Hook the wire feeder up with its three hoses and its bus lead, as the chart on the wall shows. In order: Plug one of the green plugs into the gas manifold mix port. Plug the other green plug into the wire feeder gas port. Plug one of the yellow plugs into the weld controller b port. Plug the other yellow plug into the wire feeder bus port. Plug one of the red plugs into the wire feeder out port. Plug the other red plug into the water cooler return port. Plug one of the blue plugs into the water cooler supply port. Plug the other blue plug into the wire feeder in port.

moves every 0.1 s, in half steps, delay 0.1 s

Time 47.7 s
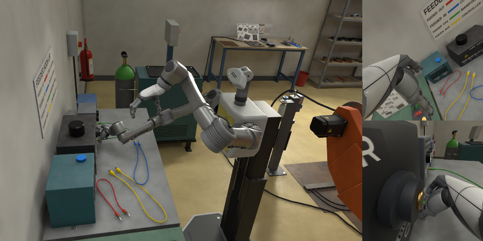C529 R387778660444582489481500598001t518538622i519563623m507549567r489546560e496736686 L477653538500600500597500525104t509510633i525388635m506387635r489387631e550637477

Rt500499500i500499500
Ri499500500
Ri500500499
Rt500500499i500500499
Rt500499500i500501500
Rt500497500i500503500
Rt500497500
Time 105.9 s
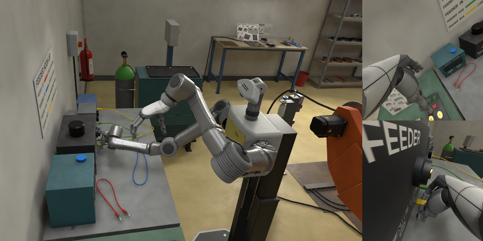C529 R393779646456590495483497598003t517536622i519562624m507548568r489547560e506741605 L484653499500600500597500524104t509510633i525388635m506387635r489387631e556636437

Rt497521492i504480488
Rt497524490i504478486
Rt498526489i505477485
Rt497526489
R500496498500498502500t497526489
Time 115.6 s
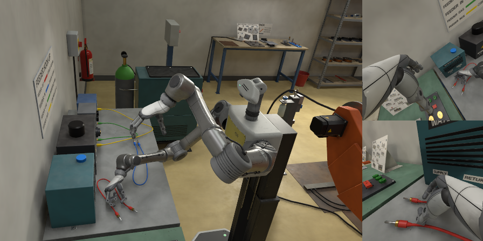C529 R445781522538573444420496440015t516529622i518572624m507547580r489544571e519756618 L483653499500600500597500524104t509510633i525388635m506387635r489387631e556637437

R481494489e475476489
R494494498
hold
hold
R515508483498502500500
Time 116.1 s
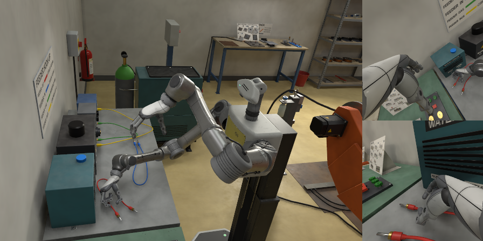C529 R441780520538573443420495441015t516529622i518572624m507547580r489544571e514752615 L484653499500600500597500524104t509510633i525388635m506387635r489387631e556636437

R526516467e507506488
R532528460e504504492
R526532469e498498498
R519530481e496496500
R510520491e494492502
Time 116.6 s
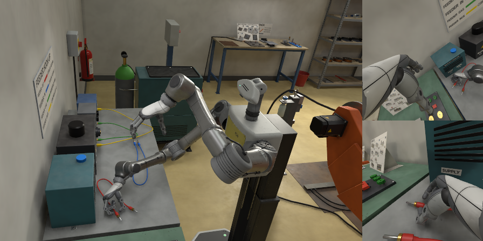C529 R447787512537573443419495441015t516529622i518572624m507547580r489544571e516753614 L484653499500600500597500524104t509510633i525388635m506387635r489387631e556637437

R504510500e494494500
Re496496498
hold
Rt500502500i500498500
Rt501505500i501495500
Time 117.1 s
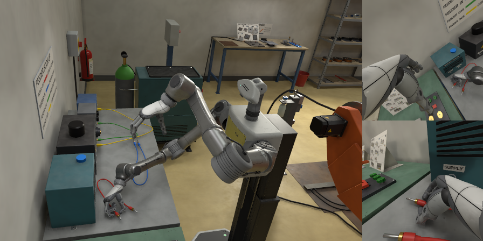C529 R447788512537573443419495441014t516529622i518572624m507547580r489544571e515752615 L484653499500600500597500524104t509510633i525388635m506387635r489387631e556637437

Ri501495500
Rt501504500i501495500
Rt500504500i500495500
Rt500504501i500495500
Rt500504501i500495500
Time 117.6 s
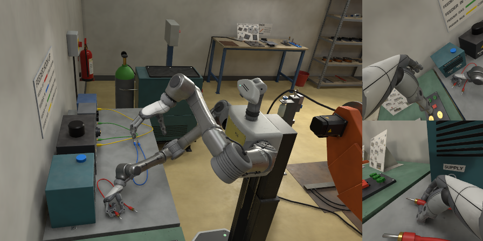C529 R447788512537573443419495441004t517535622i518565624m507547580r489543571e515752615 L484653499500600500597500524104t509510633i525388635m506387635r489387631e556637437

Rt500504499i501494498
Rt501514495i503484492m500500497r500500498
Rt503524490i505476486r500500497
R502498502t503526489i506475485m500500496r500500497
R502478502t503525489i505476485m500500496r500500497
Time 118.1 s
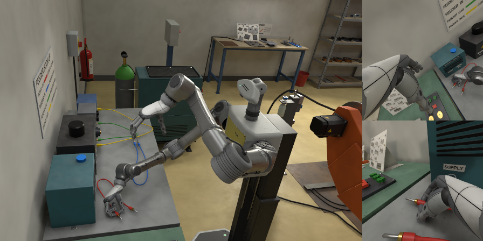C529 R447788512537573443419495441001t517537622i519562624m507547578r489544569e515753615 L484653499500600500597500524104t509510633i525388635m506387635r489387631e556637437

R502456502t503523491i505478487r500500497
R502442502t502517494i504483491m500500497r500500497
R502446502t501513496i502487494m500500497r500501497
R502464502t501515494i503485492m500500497r500501497
Rt502518493i504482490m500500497r500501497
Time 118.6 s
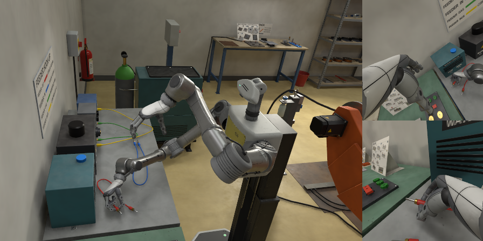C529 R447778512537573443419495441002t517537622i519563624m507547572r489544564e513751616 L484653499500600500597500524104t509510633i525388635m506387635r489387631e556637437

Rt501513495i503487493m500500497r500501497
Rt501512496i502488494m500501497
R502496502t501512496r500501498
R504486504500502502500t501512496m500502499r500501499
R504474508502504502500
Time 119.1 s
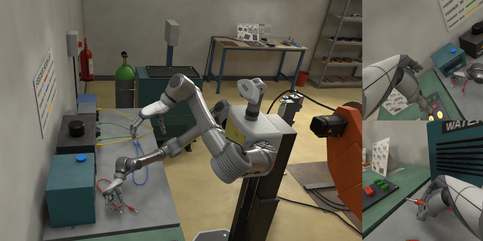C529 R447777512537573442419495442003t517537622i519563624m507548568r489546560e513751617 L483653499500600500597500524104t509510633i525388635m506387635r489387631e556637437

R505456514504508502500
R503438520506510502500t501513495i502487493
R504418528508514502500t501516494i503484491
R506404532508516502500t502518493i504482490
R506392534510518503500t502521491i504480488
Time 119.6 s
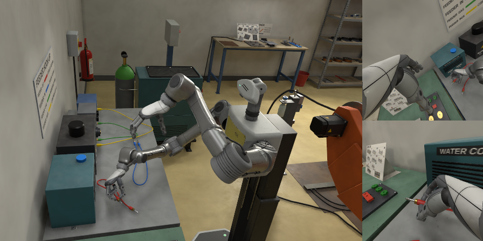C529 R447760517529577443413496450003t517537622i519563624m507549568r489546560e512750621 L483653499500600500597500524104t509510633i525388635m506387635r489387631e556637437

R506388534510518503500t503523490i505478486
R506384534512518503500t503525489i505476485
R506384534512518501500t503525489
R506384534512518501500t503525489
R506386534512518501500t503524489
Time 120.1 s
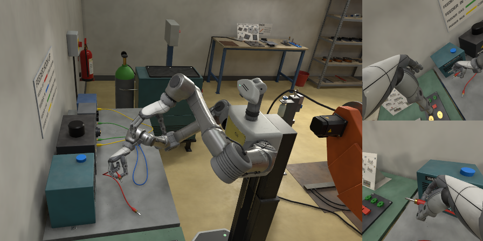C529 R448732526518583447406498466002t518537622i519562624m507549568r489546560e505741623 L483653499500600500597500524104t509510633i525388635m506387635r489387631e556637437

R506392538512520503500t503524489
R504400540510522501500t503524489
R503416546510526501500t503524490
R501430550508530500500t503524490
R499450556508534500500t503524490
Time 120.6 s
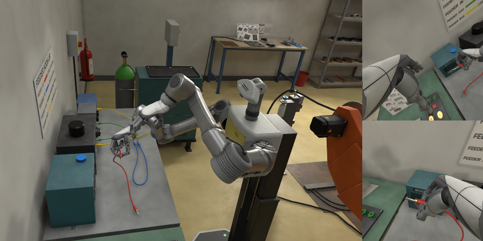C529 R448711536506587451401498484002t518537622i519562624m507549568r489546560e498731623 L483653499500600500597500524104t509510633i525388635m506387635r489387631e556637437

R495464560508536500500t503524489
R494472564506538500500t503524489e487472521
R494476564506540498500t503524489e482460541
R496480564506540498500t503524490e479444555
R494480564506540498500t503524490e481440557
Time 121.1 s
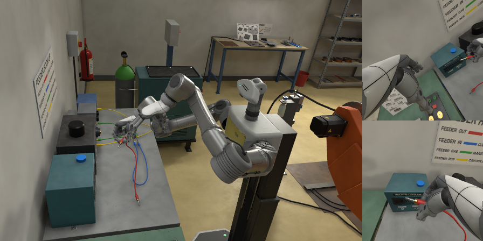C529 R445703551491589455402499518002t518537622i519562624m507549568r489546560e494724627 L483653499500600500597500524104t509510633i525388635m506387635r489387631e556636437

R494480566504540498500t503524490e483436555
R494478564504540500500t503524489e485428557
R493480562506540500500t503524489e486404569
R493480562506540498500t503524489e490384573
R494488564504542498500t503524490e498384568
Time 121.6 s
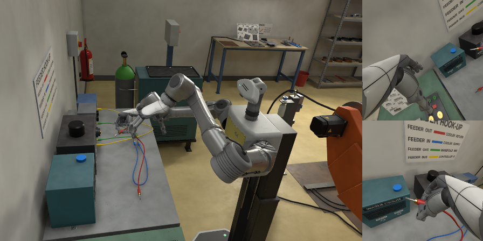C529 R442699568476590464414498551002t518537622i519562624m507549568r489546560e490706643 L483653499500600500597500524104t509510633i525388635m506387635r489387631e556636437

R491498563502540498500t503524490e505400556
R491514561502540498500t503524490e508418544
R489528559502540498500t503524489e510438534
R487544557502540498500t503524489e505460522
R487556555502540498500t503524489e505476514
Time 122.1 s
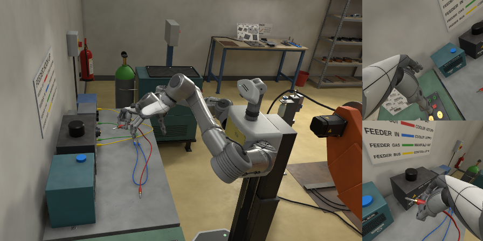C529 R439704585465591477441498581002t518537622i519562624m507549568r489546560e492681659 L483653499500600500597500524104t509510633i525388635m506387635r489387631e556637437

R487564555502542498500t503524490e502486508
R487568553500540500500t503524490e502494506
R487570549500538500500t503524490e498508500
R484572543500534500500t504524490e498524494
R484582535500526498500t504524489e495538490
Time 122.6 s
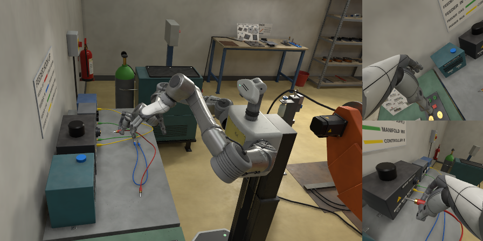C529 R434720598460591489469498595002t518537622i519562624m507549568r489546560e493679661 L483653499500600500597500524104t509510633i525388635m506387635r489387631e556637437

R483590527500520500500t503522491i504478487
R483598517500512500500t503523490i504477486
R484604509500506500500t504524490i505476485
R484610503t504524490e499556480
R482610501t504524490e501554480
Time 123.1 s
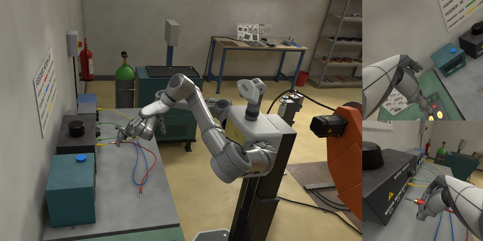C529 R429745603460591494482498598002t518537622i519562624m507549568r489546560e493692659 L483653499500600500597500524104t509510633i525388635m506387635r489387631e556637437

R480606499498500500500t503524489e501554476
R478600497t503524489e501552474
R476586495t503524489e498546468
R474572495t503524490e498538468
R478552493t503524490
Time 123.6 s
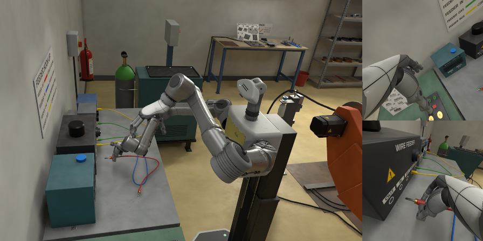C529 R422773603460592494483499599002t518537622i519562624m507549568r489546560e493706652 L483653499500600500597500524104t509510633i525388635m506387635r489387631e556636437

R480534493t503524490
R486516495t503524489
R492506496t503524489
R496500498t504522491i505478487
R500498500t503517494i504483491m500500499r500501499
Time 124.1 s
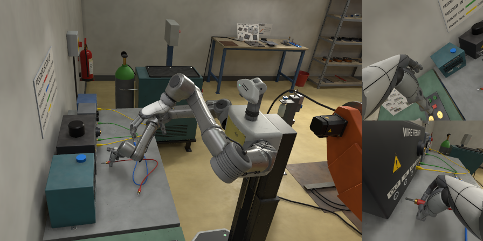C529 R418778602460592494483499598002t518537622i519562624m507549568r489546560e492709648 L483653499500600500597500524104t509510633i525388635m506387635r489387631e556636437

Rt502511497i502488494
hold
hold
Rr500500501
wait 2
R504496498
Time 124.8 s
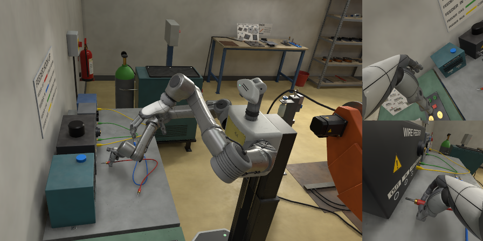C529 R418778601460591494482499598003t517537622i519563624m507549567r489547560e492709649 L483653499500600500597500524104t509510633i525388635m506387635r489387631e556636437

hold
hold
hold
R494498500498498504500
R486500499496496506500
R482500499496494508500
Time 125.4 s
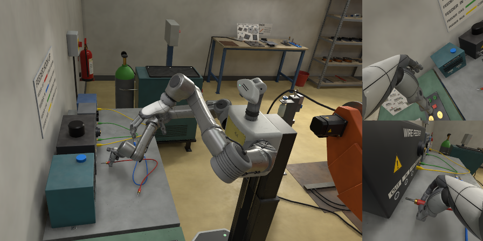C529 R418778601459591493482499598003t517537622i519563624m507549567r489547560e492709649 L483653499500600500597500524104t509510633i525388635m506387635r489387631e556636437

R482500497498494508500e504514494
R484498499e504518492
R488498497t503514495i503487493m500500501e503518488
R490498497t502512495i502488494
R490498497
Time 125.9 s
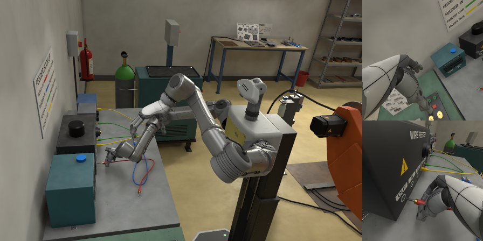C529 R412778600455589490479500598003t517537622i519563624m507549567r489547560e493713647 L483653499500600500597500524104t509510633i525388635m506387635r489387631e556636437

R490498497
R490496499
hold
R500498500
R502498500
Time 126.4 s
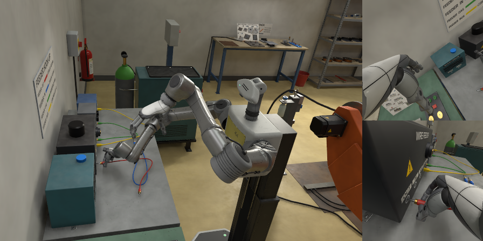C529 R410778600455589490479500598003t517536622i519563624m507549568r489547560e493713646 L483653499500600500597500524104t509510633i525388635m506387635r489387631e556636437

hold
hold
hold
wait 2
R498498500
R494498498
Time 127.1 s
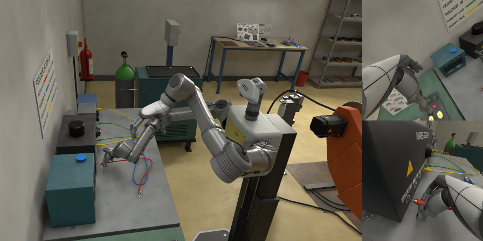C529 R410778600455589490479500598003t517536622i519563624m507549568r489547560e493713645 L483653499500600500597500524104t509510633i525388635m506387635r489387631e556636437

R490498497
R490496497t502509498i502491496
Rt501503500i501497499
Rt500499500i500501500
hold
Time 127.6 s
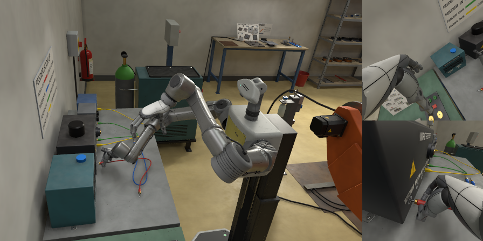C529 R408778599455589490479500598004t517536622i519563624m507549568r489547560e492713644 L484653499500600500597500524104t509510633i525388635m506387635r489387631e556636437

Rt500499499
Ri500501500
R502498500t500497500i500503500
Ri499503499
Rm500499502r500499502
